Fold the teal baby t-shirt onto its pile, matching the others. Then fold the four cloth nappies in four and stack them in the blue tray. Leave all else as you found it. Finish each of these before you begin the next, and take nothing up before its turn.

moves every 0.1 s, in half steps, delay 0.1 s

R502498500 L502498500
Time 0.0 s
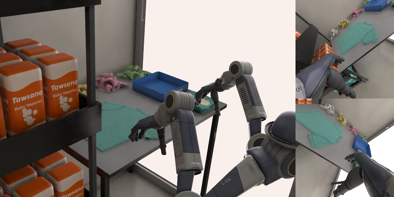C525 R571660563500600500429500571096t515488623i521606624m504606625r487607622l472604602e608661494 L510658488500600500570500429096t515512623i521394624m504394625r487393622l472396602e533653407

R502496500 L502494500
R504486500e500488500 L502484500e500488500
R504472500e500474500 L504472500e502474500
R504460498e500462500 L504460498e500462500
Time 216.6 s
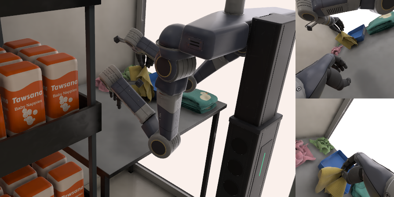C525 R503645641509598518543480588000t515544622i521557625m504558625r487553621l472555609e552639589 L479658564502598521492521403031t515476624i521430625m504430625r487430622l472428610e523661496

R535516534498518504500e501502494
R533518531496516504500e501504492
R533518529496514504500e499502494
R535520532496514504500e504502500
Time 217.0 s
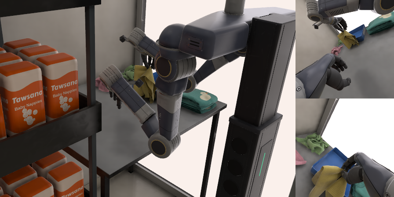C525 R510649649508599513555485582000t515544622i521557625m504558625r487553621l472555609e552639588 L479658564502598521492521403031t515476624i521430625m504430625r487430622l472428610e523661496

R535522532496512504500
R535522532494512503500
R537524534493512505500
R537524534495512506500
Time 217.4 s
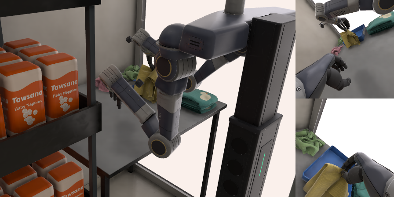C525 R517654656507599508563490577000t515544622i521557625m504558625r487553621l472555609e554640590 L479658564502598521492521403031t515476624i521430625m504430625r487430622l472428610e523661496

R537526532493510505500
R535524530493508507500
R522516518
hold
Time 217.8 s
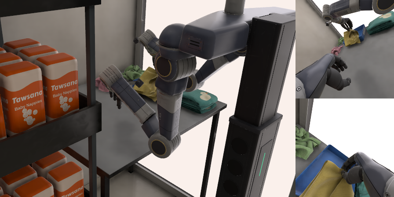C525 R524660663502600503568497573000t515544622i521557625m504558625r487553621l472555609e557641592 L479658564502598521492521403031t515476624i521430625m504430625r487430622l472428610e523661496

hold
hold
hold
hold
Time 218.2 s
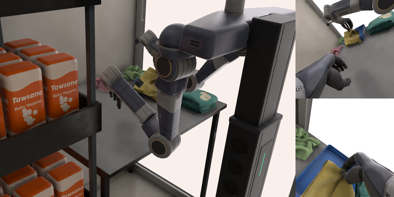C525 R524660663502600503568496573000t515544622i521557625m504558625r487553621l472555609e557641592 L479658564502598521492521403031t515476624i521430625m504430625r487430622l472428610e523661496

hold
hold
hold
R507502511498492500500
R514506523498482502500
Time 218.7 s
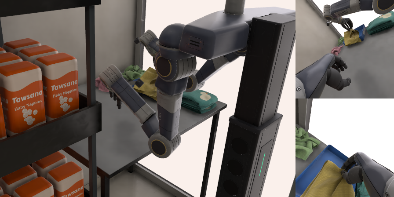C525 R524660663502600503567496574000t515544622i521557625m504558625r487553621l472555609e557641592 L479658564502598521492521403031t515476624i521430625m504430625r487430622l472428610e523661496

R517510528498480502500
R516512524498484502500
R516514524498486502500
R516514524500488502500
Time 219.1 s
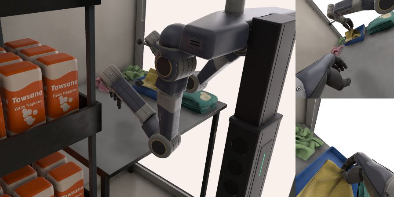C525 R527663669501600501557499582000t515544622i521557625m504558625r487553621l472555609e560643594 L479658564501598521492521403031t515476624i521430625m504430625r487430622l472428610e523661496

R516514522500492502500
R516516520500494502500
R516516520
R518518520
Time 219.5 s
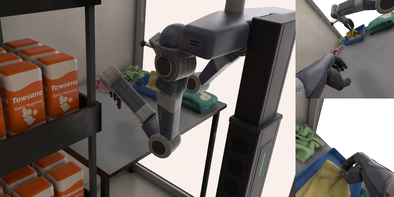C525 R530666674500600500552500586000t515544622i521557625m504558624r487553621l472555609e563644595 L479658564501598521492521403031t515476624i521430625m504430625r487430622l472428610e523661496

R518520518
R518520518500502500500
R516522518500506500500
R516524518500510500500
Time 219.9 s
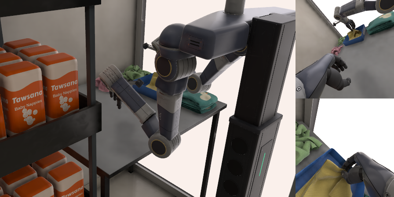C525 R534671679500600500553500585000t515544622i521557625m504558624r487553621l472555609e565645596 L479658564501598521492521403031t515476624i521430625m504430625r487430622l472428610e523661496

R517524516500512500500
R517522514502512500500
R511514507t502511496i500490497
R504504500500502500500t502510496i500491497
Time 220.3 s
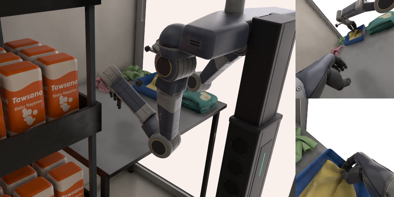C525 R537676682500600500560500580000t515544622i521557625m504557624r487553621l472555609e565644598 L479658564501598521492521402031t515476624i521430625m504430625r487430622l472428610e523661496

Rt501506498i499493498m500498499r500501500l500501500
Rt500496501i499500499m500501500r500506500l500505500
R502500500t500490502i500504500m500504501r500508500l500507500
Rt500489502i500504500r500507500l500507500
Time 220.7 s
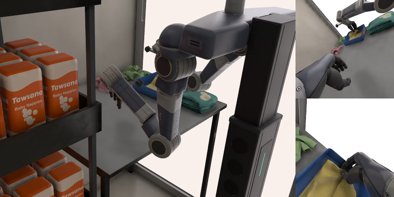C525 R537677682500600500560500580001t515542622i521557625m504558624r487556621l472558609e565644598 L479658564501598521492521402031t515476624i521430625m504430625r487430622l472428610e523661496

R502498498m500504501
Rt500494501i500504500m499505501r500504500l501504500
Rm499505500
Rt500498500i500502500m499505500r500502500l500502500
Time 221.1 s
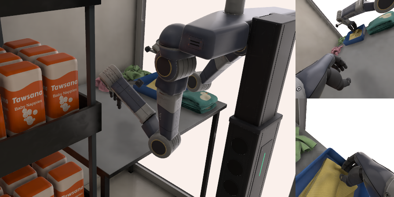C525 R537677682500600500560500580017t515531624i521562625m504563625r487563621l472565609e566644598 L479658564501598521492521402031t515476624i521430625m504430625r487430622l472428610e523661496

Rm500503500
Rt500498500i500502500m500504500r500502500l500503500
hold
hold
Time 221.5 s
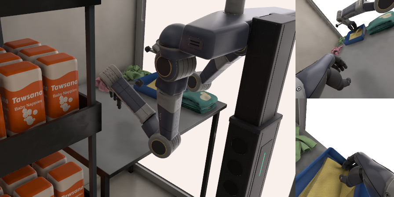C525 R537677682500600500560500580022t515529624i521564625m504567625r487565621l472567609e566644598 L479658564501598521492521402031t515476624i521430625m504430625r487430622l472428610e523661496

hold
Rm501500501
hold
hold
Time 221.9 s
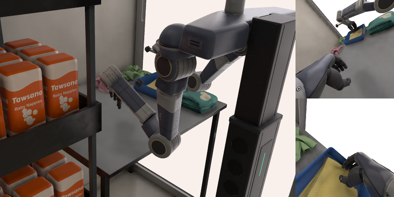C525 R537677682500600500560500580024t515528624i521565625m504568625r487566621l473568609e566644598 L479658564501598521492521403031t515476624i521430625m504430625r487430622l472428610e523661496

R500476496500496500500m500499500
R501452494500492500500m500498499
R499446490500488500500
R499452488500486500500
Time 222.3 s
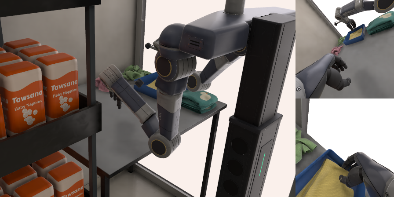C525 R537670682500600500557500582023t515528624i521566625m504566625r487566621l473568609e565644598 L479658564501598521492521402031t515476624i521430625m504430625r487430622l472428610e523661496

R499458488500482500500
R501462488500478500500
R501464488500476500500
R499464488502474500500
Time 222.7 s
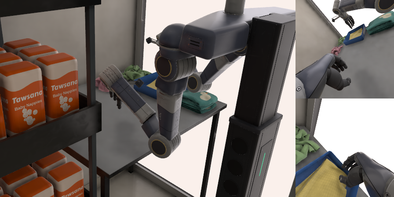C525 R537661679500600500544500590023t515528624i521566625m504566625r487566621l473568609e566644597 L479658564502598521492521402031t515476624i521430625m504430625r487430622l472428610e523661496

R499466486502472500500
R502470484500470500500
R501476486500474500500
R501482490502478500500
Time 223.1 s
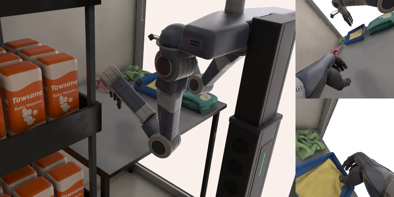C525 R536655676500600501524499597023t515528624i521566625m504566625r487566621l473568609e568646596 L479658564502598521492521402031t515476624i521430625m504430625r487430622l472428610e523661496

R501486492502480500500
R501488490500482500500
R499488490500480500500
R499488490502478500500
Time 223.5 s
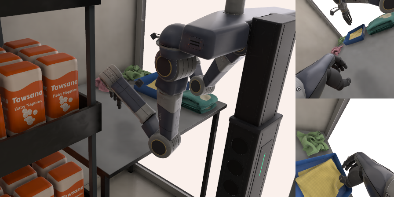C525 R536652675500600502509498600023t515528624i521566625m504566625r487566621l473568609e570647596 L479658564501598521492521402031t515476624i521430625m504430625r487430622l472428610e523661496

R501490488502478500500
R501490488500478500500
R501492490500478500500
R501492490502476500500
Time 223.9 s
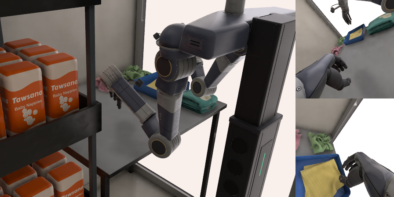C525 R536650673500600503492497600023t515528624i521566625m504566625r487566621l473568609e572648595 L479658564501598521492521403031t515476624i521430625m504430625r487430622l472428610e523661496

R501494488502476500500
R501494488502478500500
R503496492500486500500
hold
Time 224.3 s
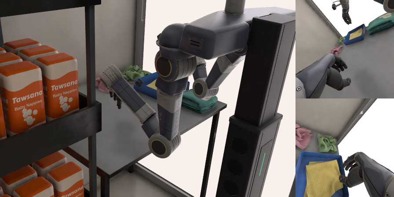C525 R536649671499600504475496597023t515528624i521566625m504566625r487566621l473568609e574650594 L479658564501598521492521402031t515476624i521430625m504430625r487430622l472428610e523661496

hold
R502502498500510500500t500499500i500501500m500501500r500501500l500501500
R506508497500520500500t500498500i500502500m500502500r500502500l500502500
R508510497500524500500
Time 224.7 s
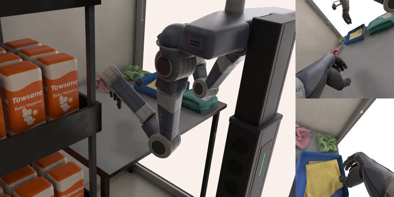C525 R536649671499600503479497598024t515528624i521566625m504566625r487567621l473569609e574650594 L479658564501598521492521402031t515476624i521430625m504430625r487430622l472428610e523661496

R510510497500524500500t500498500i500502500m500502500r500502500l500502500
R508512497500522500500
R508512497500522500500t500498500i500502500m500502500r500502500l500502500
R508512497500522500500
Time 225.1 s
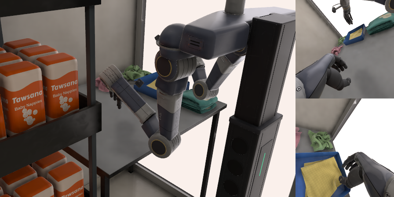C525 R538652670500600503496497600028t515526624i521568625m504568625r487569622l473571609e574650593 L479658564501598521492521402031t515476624i521430625m504430625r487430622l472428610e523661496

R509512495500522500500t500498500i500502500m500502500r500502500l500502500
R509514495500522500500
R508514497500520500500t500498500i500502500m500502500r500502500l500502500
R508512499500520500500
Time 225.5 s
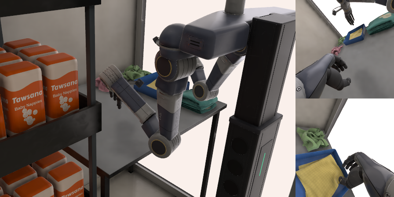C525 R540655670500600503513497599032t514524624i521570625m504571625r487571622l473573609e573651591 L479658564501598521492521402031t515476624i521430625m504430625r487430622l472428610e523661496

R506512497502520500500t501497500i500502500m500502500r500502500l500502500
R506514497502520500500
R506516497500520500500i500502500m500502500r500502500l500502500
R508514497498520500500t500499500
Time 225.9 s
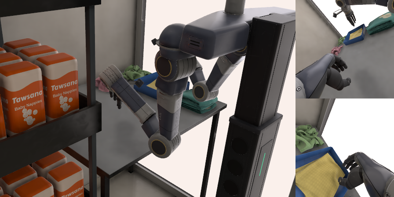C525 R541658670501600504528496596037t515521624i521572625m504573625r487573622l473575609e573651590 L479658564501598521492521402031t515476624i521430625m504430625r487430622l472428610e523661496

R508516497500520500500t500497500i500503500m500503500r500503500l500503500
R510522497500526500500
R511530495500532500500t500496500i500504500m500503500r500504500l500504500
R511534495500534500500
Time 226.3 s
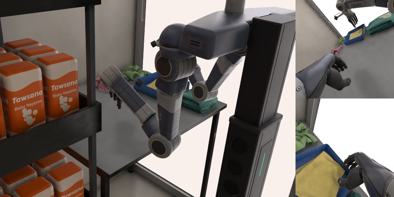C525 R543663669501600503545497589042t515519624i521575625m504576625r487576622l472578609e572651589 L479658564501598521492521402031t515476624i521430625m504430625r487430622l472428610e523661496

R513536495500534500500t500496500i500503500m500503500r500503500l500503500
R513538495500532500500i500502500m500503500r500502500l500502500
R511540495500530500500t500496500i500503500m500504500r500503500l500503500
R509542495500528500500i500503500r500503500l500503500
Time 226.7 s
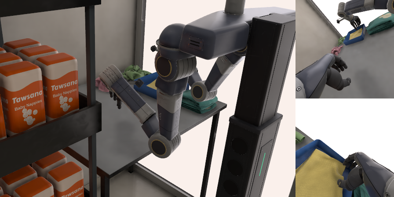C525 R545672668502600503566497575049t515515624i521579625m504579625r487579622l472581609e571651589 L479658564501598521492521402031t515476624i521430625m504430625r487430622l472428610e523661496

R508542497500524500500
R506532497500516500500
R502522498
R500516498
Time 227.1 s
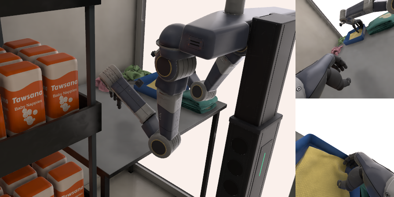C525 R546680668503600502577497564054t515513624i521581625m504581625r487582622l472584609e570651588 L479658564501598521492521402031t515476624i521430625m504430625r487430622l472428610e523661496

R502516498
R502516498
R502516498
hold
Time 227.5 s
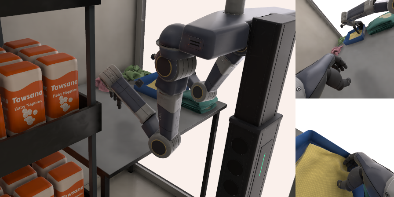C525 R546683668502600502577497564054t515513624i521581625m504581625r487582622l472584609e571651588 L479658564501598521492521402031t515476624i521430625m504430625r487430622l472428610e523661496

R500504498
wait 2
R500504498t501497500i500502500m500502500r500502500l500502500
R498504496t501495500i500504500m500504500r500504500l500504500
R497504494t501494500i499505500
